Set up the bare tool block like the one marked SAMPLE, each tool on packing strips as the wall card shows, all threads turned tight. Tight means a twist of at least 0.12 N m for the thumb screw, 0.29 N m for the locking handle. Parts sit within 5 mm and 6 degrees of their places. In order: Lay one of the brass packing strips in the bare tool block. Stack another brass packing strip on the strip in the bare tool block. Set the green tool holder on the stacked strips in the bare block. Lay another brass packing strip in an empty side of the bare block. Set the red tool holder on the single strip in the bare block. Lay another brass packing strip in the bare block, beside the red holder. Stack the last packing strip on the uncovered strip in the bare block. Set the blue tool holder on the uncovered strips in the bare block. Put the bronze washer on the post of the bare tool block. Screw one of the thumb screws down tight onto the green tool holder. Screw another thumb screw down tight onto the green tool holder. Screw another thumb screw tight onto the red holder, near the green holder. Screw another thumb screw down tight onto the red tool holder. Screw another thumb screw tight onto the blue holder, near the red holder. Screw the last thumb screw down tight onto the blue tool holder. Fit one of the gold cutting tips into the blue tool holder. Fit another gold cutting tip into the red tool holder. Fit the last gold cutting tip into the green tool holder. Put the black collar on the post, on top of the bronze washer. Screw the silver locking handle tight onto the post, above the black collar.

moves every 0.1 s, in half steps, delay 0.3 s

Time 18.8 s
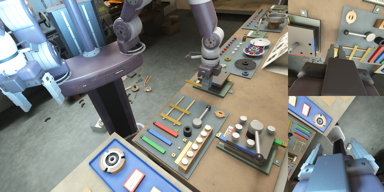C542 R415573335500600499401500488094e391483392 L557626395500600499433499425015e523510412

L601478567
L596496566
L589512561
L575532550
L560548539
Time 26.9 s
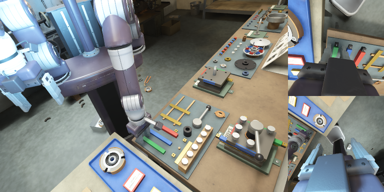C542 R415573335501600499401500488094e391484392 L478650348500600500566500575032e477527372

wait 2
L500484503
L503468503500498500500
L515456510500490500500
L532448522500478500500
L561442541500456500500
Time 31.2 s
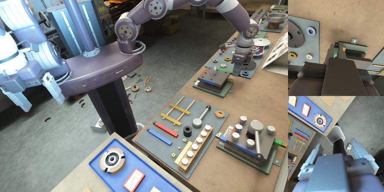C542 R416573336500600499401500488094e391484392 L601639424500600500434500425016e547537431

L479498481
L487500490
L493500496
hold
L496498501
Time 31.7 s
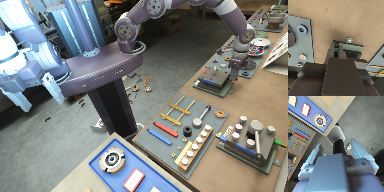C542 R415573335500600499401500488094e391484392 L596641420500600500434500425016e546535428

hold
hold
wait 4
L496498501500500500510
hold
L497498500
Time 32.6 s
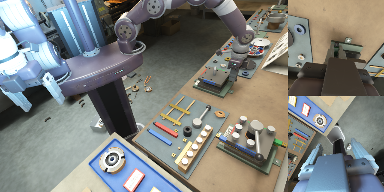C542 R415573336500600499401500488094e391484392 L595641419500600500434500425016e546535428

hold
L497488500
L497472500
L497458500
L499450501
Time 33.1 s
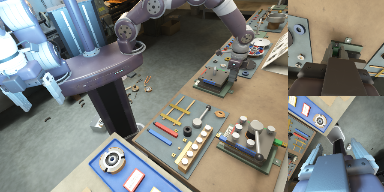C542 R415573336500600499401500488094e391484392 L595641419500600500434500425026e546536428

L492454497
L479462490
L457472472
L429482455
L411490442500500500506
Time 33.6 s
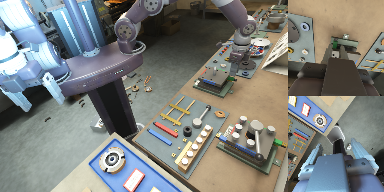C542 R415573336500600499401500488094e391484392 L594631418500600500434500425026e543528428

L399498436
L395506431
Re500502500 L395512431e464476448
L395518431
L395522431
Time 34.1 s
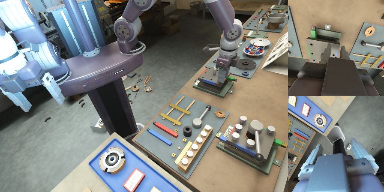C542 R415573335500600499401500488094e391484392 L573628404501600500434501425032e533517420

L397526433
L401528437
L413528445
L429528455
L448524466
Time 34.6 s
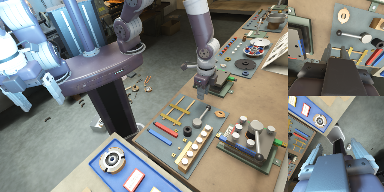C542 R415573335500600499401500488094e391484392 L546634385501600500434501425032e523514405

L466520480
L482512490
L492506497
L497500500500502500500
hold
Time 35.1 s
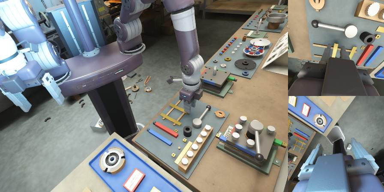C542 R415573335500600499401500488094e391484392 L532641376500600500434500425032e515518394

hold
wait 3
L500500500
hold
hold
hold
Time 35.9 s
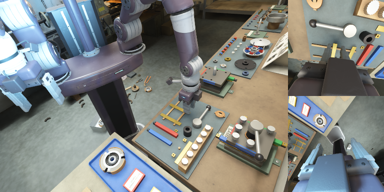C542 R415573335500600499401500488094e391484392 L531641375500600500433500426032e515519393

L500508506
L500520506
L501524504
L499524504
L499518501
L499512501
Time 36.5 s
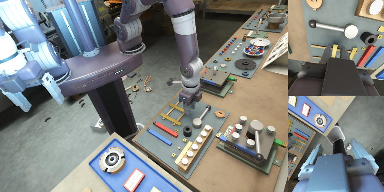C542 R415573335500600499401500488094e391484392 L532644375500600500433500426032e516521393

L499506501
L499502501500500500468
L499500501
hold
hold
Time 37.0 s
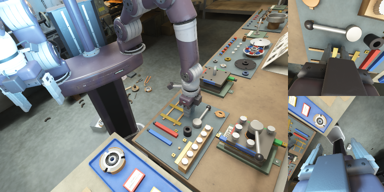C542 R415573335500600499401500488094e391484392 L532649376500600500433500426032e518525391

hold
hold
L499488501
L500474503499498499500
L507462516500490500500
L518456536500480500500
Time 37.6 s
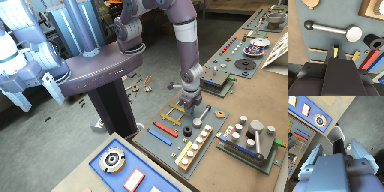C542 R415573335500600499401500488094e391484392 L532649376500600500433500425015e518525391

L534452567500462500500
L549450594500444500500
L559450613501434501500
L564452621503428500500
L565456623503426500500
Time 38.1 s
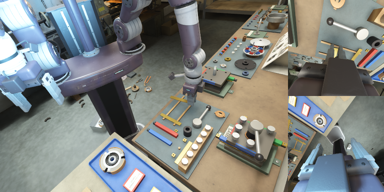C542 R415573335500600500401500488094e391484392 L537638386500600499451499413015e518516400

L564462624503426500500
L565472623503428500500
L564480621503428500500
L561492619504430499500
L559500610504434499500
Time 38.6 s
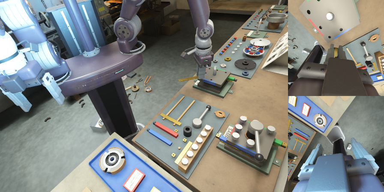C542 R415573336501600500401500488094e391484392 L555627418500600499515499401015e524507425

L548510593503444500500
L537518573501456499500
L525528549501472499500
L514534529501484499500
L507538513501492499500
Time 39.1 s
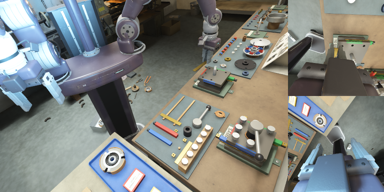C542 R415573336500600499401500488094e391484392 L569627446499600499567500425015e531510443

L503538503
L497524500
L497506500
hold
hold
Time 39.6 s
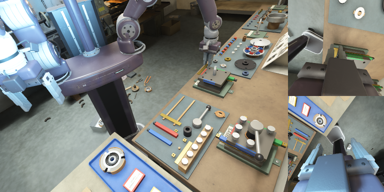C542 R415573336500600499401500488094e391484392 L572636452500600500575500433015e537518448

hold
hold
L499498499
hold
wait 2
L497512497
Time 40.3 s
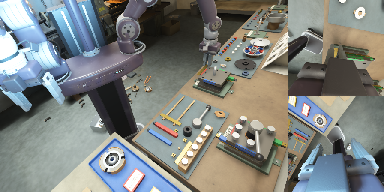C542 R415573336500600499401500488094e391484392 L572637452500600500575500433015e537519448

L497526494
L499528493
L502520490
L510508485
L516502479
L519500479
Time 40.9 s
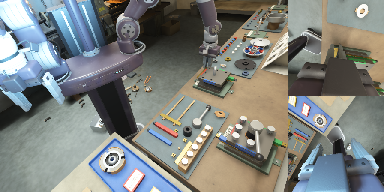C542 R415573336500600499401500488094e391484392 L572641451500600500574500433015e539523448

L517502481
L509502489
L504502496
hold
hold
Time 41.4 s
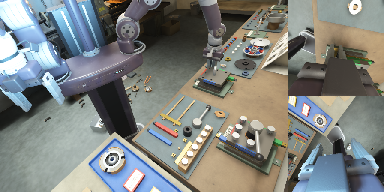C542 R415573336500600499401500488094e391484392 L577643446500600500575500433015e542526444

hold
L497498500500500500511
hold
hold
hold
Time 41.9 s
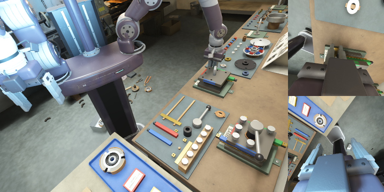C542 R415573336500600499401500488094e391484392 L578644446500600500574500433015e542526444

L499494501
L499478501
L497460500
L497444500
L496432499
L489428488500504500500
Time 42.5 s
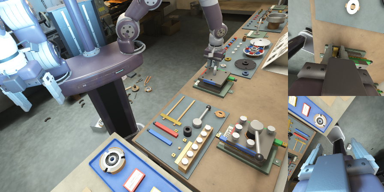C542 R416573336500600499401500488094e391484392 L578642446500600500574500433026e541525444

L478428474500512500500
L457432447501526501500
L438438424500538503500
L424452412499544501500
L418468409499546501506
